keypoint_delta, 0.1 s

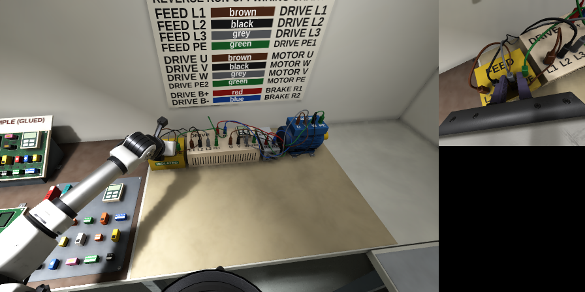R -191 512 534, 9 69 72, 99 1 -13, 21. Base. Head -6 43. Camera 608, 0 69 73, 100 0 0

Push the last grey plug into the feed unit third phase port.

R497483483496501501505501499 B500500500
